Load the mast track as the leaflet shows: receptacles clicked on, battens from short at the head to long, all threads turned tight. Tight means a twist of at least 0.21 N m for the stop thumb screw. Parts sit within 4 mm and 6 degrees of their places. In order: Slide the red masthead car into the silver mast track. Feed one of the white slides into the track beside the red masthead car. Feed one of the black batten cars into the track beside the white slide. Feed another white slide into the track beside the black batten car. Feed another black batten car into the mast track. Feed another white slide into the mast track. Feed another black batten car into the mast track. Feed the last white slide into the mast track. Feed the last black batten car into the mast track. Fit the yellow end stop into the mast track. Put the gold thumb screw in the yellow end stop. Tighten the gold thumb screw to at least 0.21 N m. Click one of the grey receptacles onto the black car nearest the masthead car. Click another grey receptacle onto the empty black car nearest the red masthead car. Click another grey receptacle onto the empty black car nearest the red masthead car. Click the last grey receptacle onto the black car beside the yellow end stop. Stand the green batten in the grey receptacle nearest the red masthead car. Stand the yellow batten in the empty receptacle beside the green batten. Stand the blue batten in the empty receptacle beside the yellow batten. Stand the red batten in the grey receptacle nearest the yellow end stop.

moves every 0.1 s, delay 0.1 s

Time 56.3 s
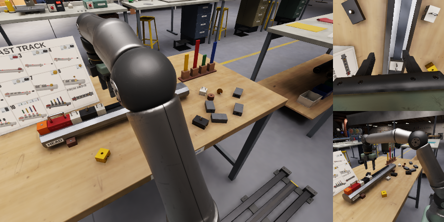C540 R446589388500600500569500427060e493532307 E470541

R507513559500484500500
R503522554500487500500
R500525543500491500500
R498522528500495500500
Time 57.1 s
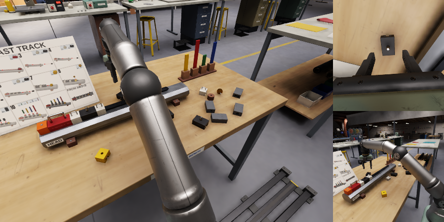C540 R449601418500600500585500447060e486554336 E470541

hold
R499506500
R499514501500501500500
R499524501
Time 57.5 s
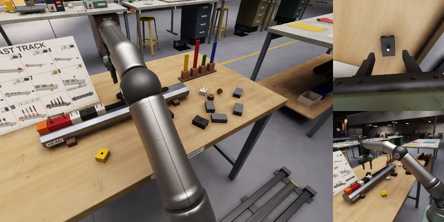C540 R448603418500600500585500447060e486554336 E470541

R500530500500501500500
R500529500
R500523500
R500515500
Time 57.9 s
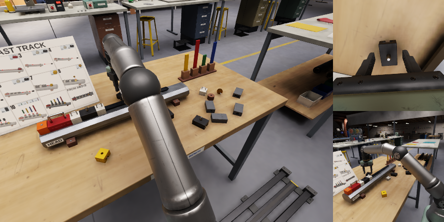C540 R448615418500600500584500446060e486553335 E470541

R500508500
R500504500
hold
hold
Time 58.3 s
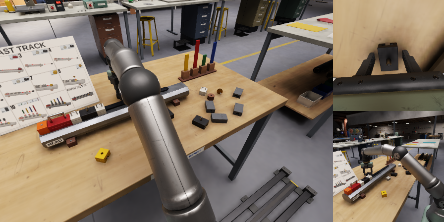C540 R448618418500600500584500446060e485554335 E470541

R500499500500501500460
R500500500500501500460
R500500500500500500460
R500500500500500500490
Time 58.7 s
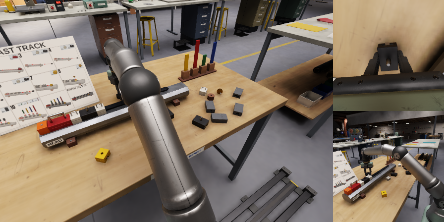C540 R448618418500600500584500445037e485554335 E470541

R500500500500500500490
R500500500500500500490
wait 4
R500495500
R503487500
R511473500500503500500
R521463500500506500500
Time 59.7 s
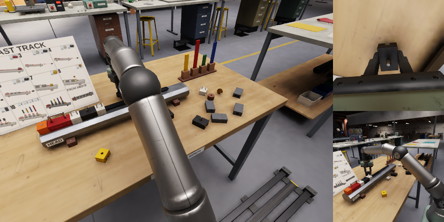C540 R449614418500600500583500445037e486553335 E470541

R533461499500508500500
R542464499500509500500
R551468499500511500500
R556473499500511500500
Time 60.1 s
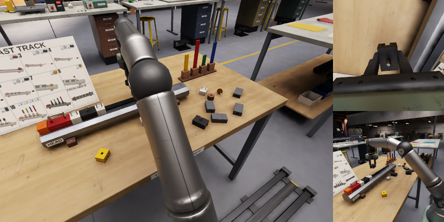C540 R468596417500600500574500432037e495545331 E470541

R558479499500511500500
R559485499499511500500
R558494499499511499500
R557502499500511499500
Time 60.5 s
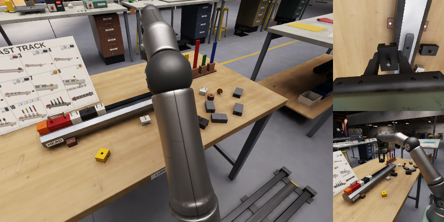C540 R491589417500600500563500422037e503541328 E470541

R549515499500510500500
R540525499500508500500
R524526500
R511519500500502500500
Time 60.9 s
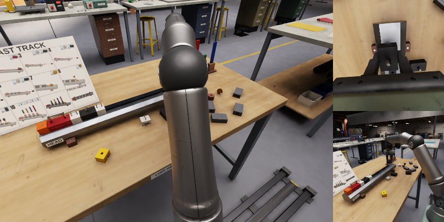C540 R511597416500600500552500415037e510538326 E470541

R504510500
R502503500
hold
hold
R497503498
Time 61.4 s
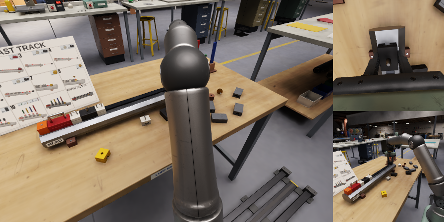C540 R513601416500600500551500414037e511538326 E470541

R493506496501500499500
R488504493
R484500490
R474500484
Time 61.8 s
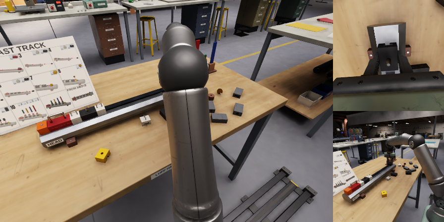C540 R510603415500600501551500414037e509537324 E470541

R464500478
R457500475
R455500473
R453500472
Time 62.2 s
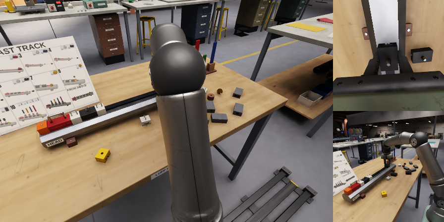C540 R495603406500600501551500414037e506533317 E470541

R453500472
R454500472
R454500472
R452500472
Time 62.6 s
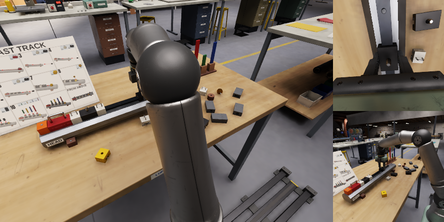C540 R475603394501600501551500414037e502530308 E470541

R452500472
R457500475
R465500479
R477500486
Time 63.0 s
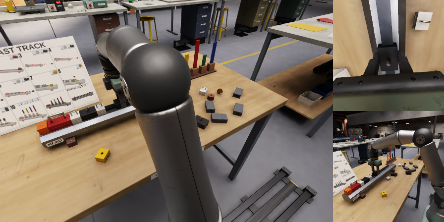C540 R454603382501600501551500414037e497529303 E470541

R488500493
R496500498
hold
R500500500
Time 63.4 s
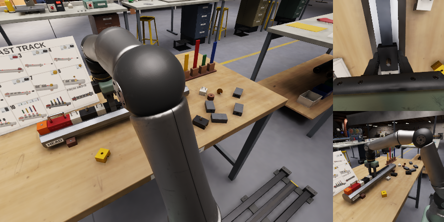C540 R448603378500600501551500414037e496529302 E470541

hold
R500500500500500500518
hold
hold
hold
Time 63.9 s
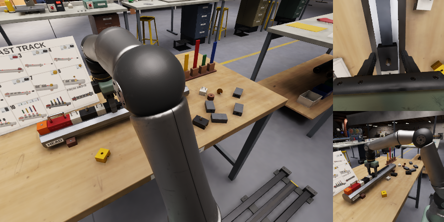C540 R448603378500600500551500414055e496529302 E470541

R500499500
R500493500500499500500
R501484500500498500504
R505472499500492500500
R510463499500485500500
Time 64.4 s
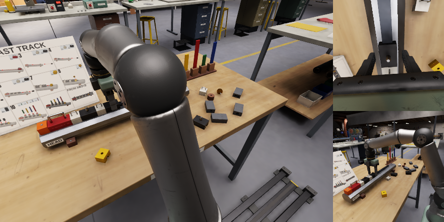C540 R448596378500600501556500417059e497528301 E470541

R516466498500477500500
R521476497499470500500
R525486496499467500500
R526495496500466500500
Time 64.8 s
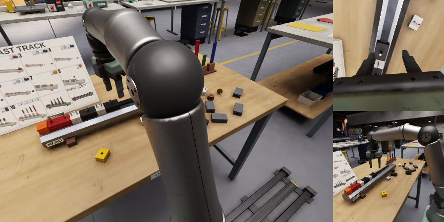C540 R457584376500600500585500447059e503526298 E470541

R526502496500467500500
R526507496500468500500
R527512496500467499500
R528516495500467499500
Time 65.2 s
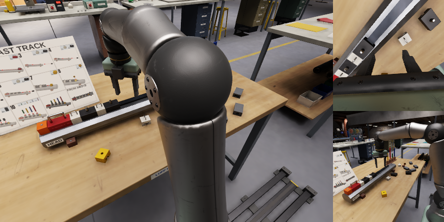C540 R467586375500600500599501489059e508524294 E470541

R526523496500469500500
R523528497500473500500
R515525498500481500500
R509519498500489499500
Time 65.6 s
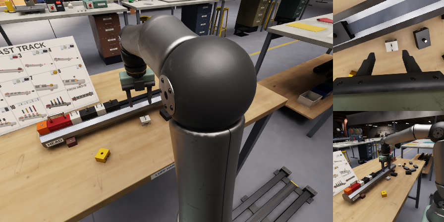C540 R478597373500600500595500532059e512523291 E470541

R504510499
R501503500500499500500
R500500500
hold
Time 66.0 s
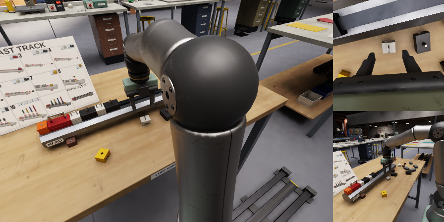C540 R480601373500600500592500538059e512523290 E470541

R500501500
R500507500
R500514500
R500523500499501500500
R500530500
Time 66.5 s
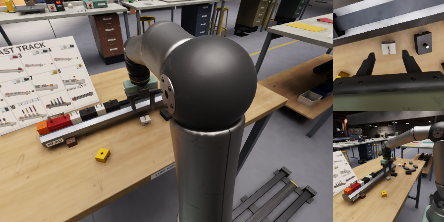C540 R480604373500600500592500538059e512523291 E470541

R500529500
R500523499
R500516500
R500509500
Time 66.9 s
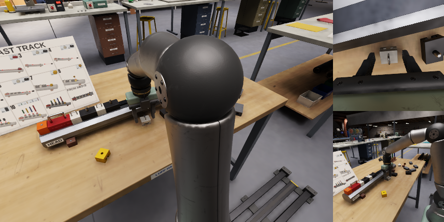C540 R480617373500600499593500537059e510524295 E470541

hold
hold
R500500500500500500460
R500500500500500500460
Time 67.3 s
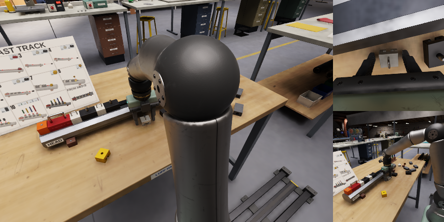C540 R480618373500600499593500537059e510524295 E470541

R500500500500500500460
R500500500500500500490
R500500500500500500490
R500500500500500500490
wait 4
R501494501500501500500
R502485503500503500500
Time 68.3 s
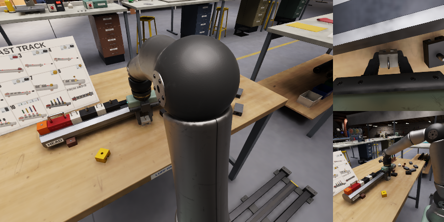C540 R480618373500600499593500537037e510524295 E470541

R506472509500511500500
R511462515500519500500
R518460523500526500500
R522464530500531500500
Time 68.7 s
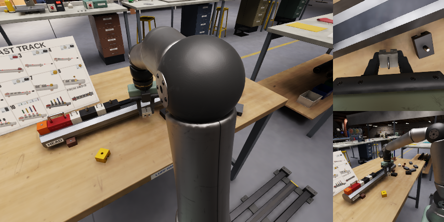C540 R482607376500600500598500522037e511524294 E470541

R525470535500533500500
R526476536500533499500
R526482537500533499500
R526488536500533500500
